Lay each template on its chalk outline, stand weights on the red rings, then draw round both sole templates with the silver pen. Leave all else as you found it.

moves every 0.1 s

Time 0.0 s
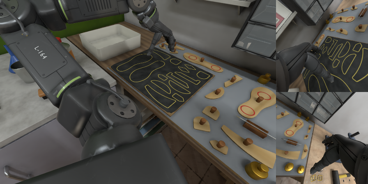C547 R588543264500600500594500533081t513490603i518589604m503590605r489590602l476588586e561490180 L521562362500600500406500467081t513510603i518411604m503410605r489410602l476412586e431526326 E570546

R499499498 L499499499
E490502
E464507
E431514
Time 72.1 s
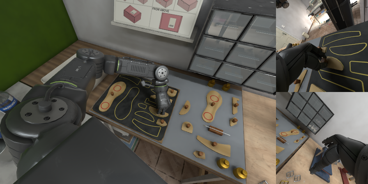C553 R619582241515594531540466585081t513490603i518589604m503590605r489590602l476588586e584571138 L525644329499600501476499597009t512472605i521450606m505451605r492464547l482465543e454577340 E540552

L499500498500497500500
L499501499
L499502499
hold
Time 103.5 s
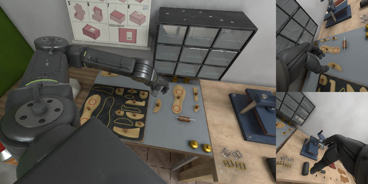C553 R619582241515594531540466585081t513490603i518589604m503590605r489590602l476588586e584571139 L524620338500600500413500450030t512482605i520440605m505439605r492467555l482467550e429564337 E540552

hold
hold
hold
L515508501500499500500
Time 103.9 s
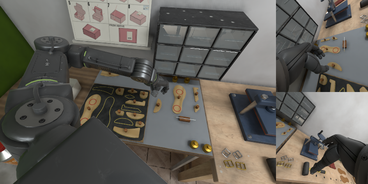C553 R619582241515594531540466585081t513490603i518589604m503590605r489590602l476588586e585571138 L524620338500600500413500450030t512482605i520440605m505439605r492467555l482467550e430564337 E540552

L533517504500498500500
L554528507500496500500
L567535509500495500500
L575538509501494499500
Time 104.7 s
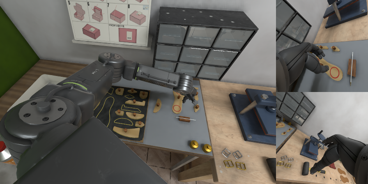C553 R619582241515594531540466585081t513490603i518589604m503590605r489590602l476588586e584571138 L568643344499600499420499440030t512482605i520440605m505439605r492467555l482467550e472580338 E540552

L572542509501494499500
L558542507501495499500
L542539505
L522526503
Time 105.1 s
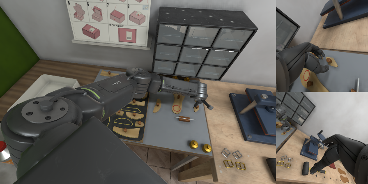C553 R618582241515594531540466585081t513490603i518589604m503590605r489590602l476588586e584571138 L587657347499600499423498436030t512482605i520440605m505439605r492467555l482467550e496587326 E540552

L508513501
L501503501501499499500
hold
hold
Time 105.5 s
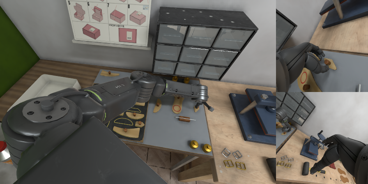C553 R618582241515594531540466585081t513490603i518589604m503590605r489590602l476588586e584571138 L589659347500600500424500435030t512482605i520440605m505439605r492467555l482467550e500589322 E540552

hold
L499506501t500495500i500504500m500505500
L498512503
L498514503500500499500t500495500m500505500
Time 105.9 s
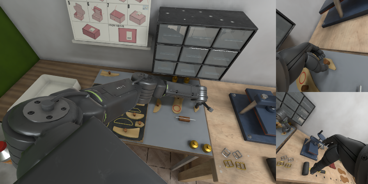C553 R618582241515594531540466585081t513490603i518589604m503590605r489590602l476588586e584571138 L589662347499600500424499435023t512478605i520443605m505443605r492467555l482467550e501590321 E540552

L498511502t500495500i500504500m500505500
Lt500496500m500505500
L499502499t500496500i500504500m500505500
Lt500496500i500504500m500505500
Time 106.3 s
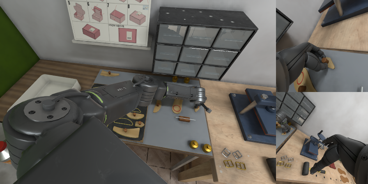C553 R618582241515594531540466585081t513490603i518589604m503590605r489590602l476588586e584571138 L589664348500600500424500435013t512474605i520447605m505449605r492467555l482467550e502591320 E540552

Lt500495500i500504500m500505500
Lt501500500i500499500m500505500
Lt501497499i500501500m500501499
L498500500t501492497i499503499m500502498r500499499l500500499
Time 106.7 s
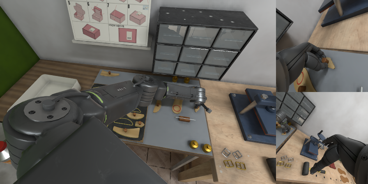C553 R619582241515594531540466585081t513490603i518589604m503590605r489590602l476588586e584571138 L589664348500600500424500435011t513473605i520447605m505452605r492467555l482467550e502591320 E540552

Lr500500497l501500498
Lt500493498
Li500504499m500502499l501500498
Lr500500498l500500498
Lr500500498l500500498
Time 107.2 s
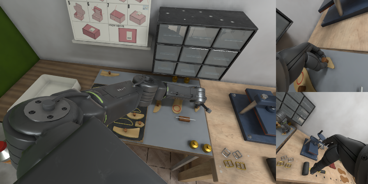C553 R618582241515594531540466585081t513490603i518589604m503590605r489590602l476588586e584571138 L589664348500600500424500435010t513472604i520447605m505452605r492467552l483467547e502591320 E540552

L494493500500501500500r500500498
L488482502500502500500t500493498r499499498l500499498e484490518
L472475505500506500500i499505498e464486532
L451475510500512500500m500503499e443483540
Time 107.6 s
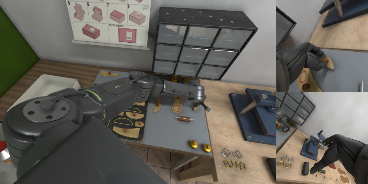C553 R618582241514594531540466585081t513490603i518589604m503590605r489590602l476588586e584571139 L585660349500600500422500437009t512471604i521447605m505452605r492466550l482467545e496589325 E540552

L432482513500518500500t501492498i499506498r500499498l500499499e427484540
L422489515500523500500e421482534
L419495515499526500500l500499499e425477527
L419498515499529500500r500499499l500499499
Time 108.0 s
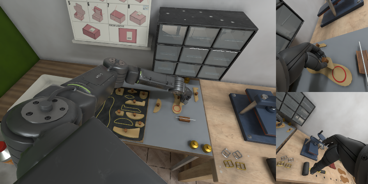C553 R619582241515594531540466585081t513490603i518589604m503590605r489590602l476588586e584571138 L563656353500600501410501457009t512471604i521448605m505453605r492465548l482465544e472583337 E540552

L419499515499530500500
L419499516499531500500
L419499517499531500500
L419499517499531500500
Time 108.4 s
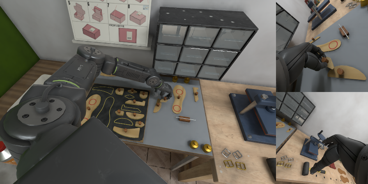C553 R619582241514594531540466585081t513490603i518589604m503590605r489590602l476588586e584571138 L536656359499600500400499491009t512471604i521448605m505453605r492464547l482465543e451575340 E540552

L420498516500531499500
L420498516500531499500
L420499516500529499500
L420500516499527499500
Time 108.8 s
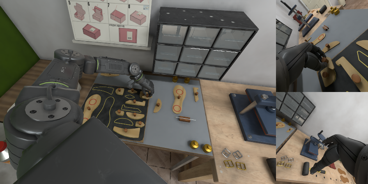C553 R619582241515594531540466585081t513490603i518589604m503590605r489590602l476588586e585571138 L510656364500600501403500526009t512471604i521448605m505453605r492464547l482465543e435575336 E540552

L425504514499523499500
L436509512499518500500e488500494
L453514509500512500500e496503496
L473515505e503505500
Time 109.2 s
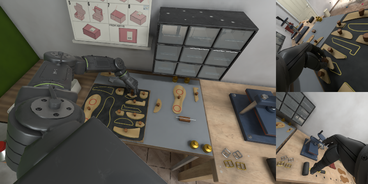C553 R619582241515594531540466585081t513490603i518589604m503590605r489590602l476588586e585571138 L488658369501600500412501547009t512471604i521448605m505453605r492464547l482465543e429576333 E540552

L489514502
L497511500
hold
L500503499
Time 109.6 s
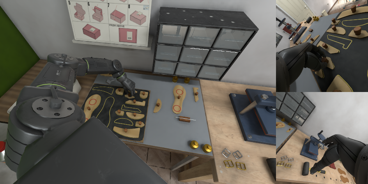C553 R619582241515594531540466585081t513490603i518589604m503590605r489590602l476588586e585571138 L485663369500600500413501549009t512471604i521448605m505453605r492464547l482465543e431578333 E540552

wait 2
L499500499
hold
Lt502492498i498506499m500502500
hold
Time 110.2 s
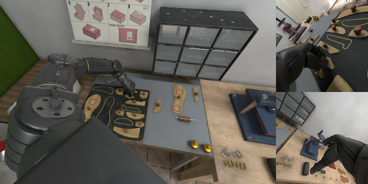C553 R619582241515594531540466585081t513490603i518589604m503590605r489590602l476588586e585571138 L485663369500600500413500549009t512471604i520448605m505453605r492464547l482465543e431578333 E540552

L499499499
L499498499500499500500
L499498500500498500500
L500498500500497500500
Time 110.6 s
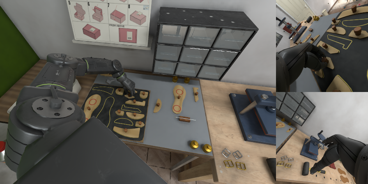C553 R619582241515594531540466585081t513490603i518589604m503590605r489590602l476588586e585571138 L485662369500600500412500548009t513471604i520447606m505453605r492464547l482465543e430577333 E540552

L500498500500496500500
L501499500500495500500
L500501500
L500502499
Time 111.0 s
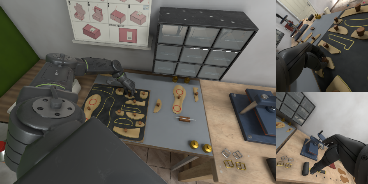C553 R619582241515594531540466585081t513490603i518589604m503590605r489590602l476588586e585571138 L485662370500600500410500543009t513471604i520447606m505453605r492464547l482465543e430577333 E540552

hold
L500501499
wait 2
Lt501494498i499505498m500501499
Lt500498500i500502500m500501500
Lt500501500i500499500m500499500
Lt500501500i500498500m500498500
L499500499t500502500i500498500m500497500
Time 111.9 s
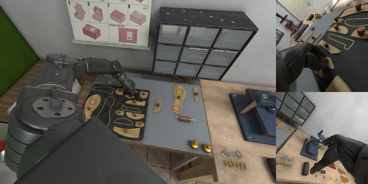C553 R619582241515594531540466585081t513490603i518589604m503590605r489590602l476588586e585571138 L485663370500600500410500543012t512473605i520446606m505452605r492464547l482465543e430578333 E540552

Lt500502500i500497500m500497500
Lt500505500i500495500m500493500r500501501l500501501
Lt500508500i500493500m500489501r500501504
Li500496500m500491501r500501503l500501502
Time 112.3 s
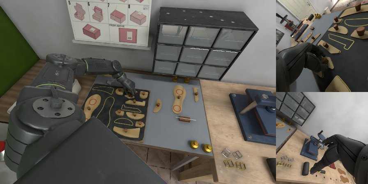C553 R619582241515594531540466585081t513490603i518589604m503590605r489590602l476588586e585571138 L485663370500600500410500543026t512479605i520440606m505443606r492465550l481466544e430578333 E540552

Lm500494500l501501505
Lr500502503
hold
Lr500501503l500501502
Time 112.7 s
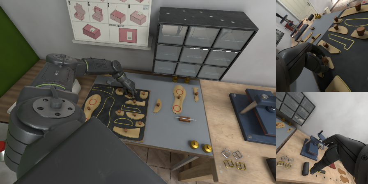C553 R619582241515594531540466585081t513490603i518589604m503590605r489590602l476588586e585571138 L485663370500600500410500543030t512482605i520439606m505439605r492467554l482467549e430578333 E540552

Ll500500501
Ll500500501
L499497499r500499501
L499493499
L499486499r500499501
L498481501500497500500
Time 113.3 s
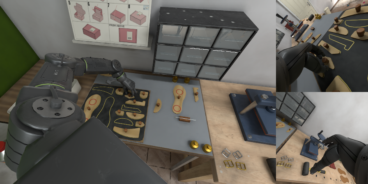C553 R619582241515594531540466585081t513490603i518589604m503590605r489590602l476588586e585571138 L485661369500600500410500543031t512482605i520439606m505439605r492466555l482467550e429576333 E540552

L491484511496486501500
L482491523491473501500
L475497531487461501500
L473499534485454500500
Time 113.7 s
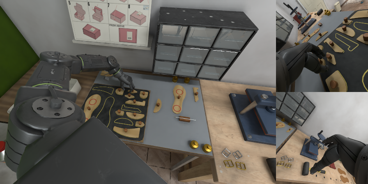C553 R619582241515594531540466585081t513490603i518589604m503590605r489590602l476588586e585571138 L480657375500600491402502520031t512482605i520439606m505439605r492466555l482467550e427575333 E540552

L473499532484451498500
L474499530484450496500
L475500528486450493500e488509490
L475500526487450491500e484512486
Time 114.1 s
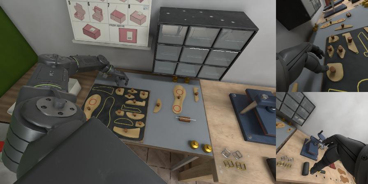C553 R619582241515594531540466585081t513490603i518589604m503590605r489590602l476588586e585571138 L472657386513596476407503463031t512482605i520439606m505439605r492466555l482467550e425577331 E540552

L475500525489451489500e482514483
L475500524490451488500e480512481
L475500523492451486500e480512480
L476501523494450485500e480513478
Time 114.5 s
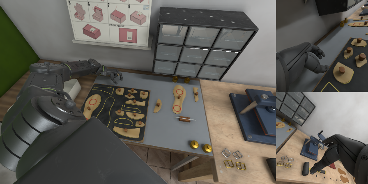C553 R619582241515594531540466585081t513490603i518589604m503590605r489590602l476588586e585571138 L465657394540589479443505418031t512482605i520439606m505439605r492466555l482467550e419581325 E540552

L475501522496450484500e481515476
L475502522498450484500e484518476
L473503523501450484500e489520477
L471504524503450484500
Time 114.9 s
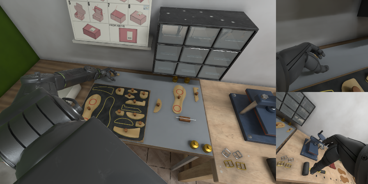C553 R619582241515594531540466585081t513490603i518589604m503590605r489590602l476588586e585571139 L458657403561579505499507400031t512482605i520439606m505439605r492466555l482467550e413586317 E540552

L466506527505454486500
L461508530506459488500
L460511531505472492500
L464513528
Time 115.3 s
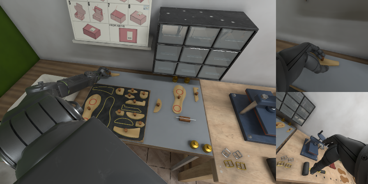C553 R619582241515594531540466585081t513490603i518589604m503590605r489590602l476588586e585571139 L445660415562569539546508412031t512482605i520439606m505439605r492466555l482467550e417594314 E540552

L477511517
hold
hold
hold
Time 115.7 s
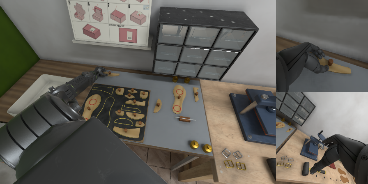C553 R619582241515594531540466585081t513490603i518589604m503590605r489590602l476588586e585571138 L439663419561568542550508414031t512482605i520439606m505439605r492466555l482467550e424600315 E540552

L500499499
hold
hold
L504501501
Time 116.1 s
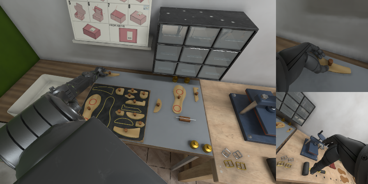C553 R619582241515594531540466585081t513490603i518589604m503590605r489590602l476588586e585571138 L440662419560568542550509414031t512482605i520439606m505439605r492466555l482467550e424600316 E540552

L509503503
L512504505
L512504506
L509504504
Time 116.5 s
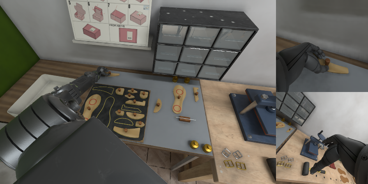C553 R619582241515594531540466585081t513490603i518589604m503590605r489590602l476588586e585571138 L443664421561568542550509414031t512482605i520439606m505439605r492466555l482467550e429601318 E540552

L506502503
L504501501
hold
hold
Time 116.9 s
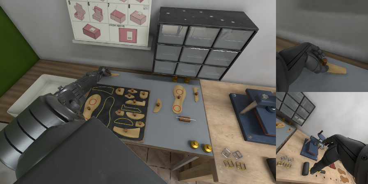C553 R619582241515594531540466585081t513490603i518589604m503590605r489590602l476588586e585571138 L445665422560568542550509414031t512482605i520439606m505439605r492466555l482467550e431602319 E540552

hold
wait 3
L500499498
hold
hold
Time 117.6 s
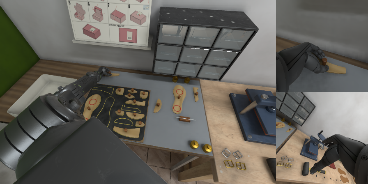C553 R619582241515594531540466585081t513490603i518589604m503590605r489590602l476588586e585571138 L445665422560568542550509414031t512482605i520439606m505439605r492466555l482467550e431602318 E540552

hold
Lt500496500i500505500m500503500
Lt500494500i500507500m500505500
Lt500494500i500507500
Lt500495500i500507500m500505500
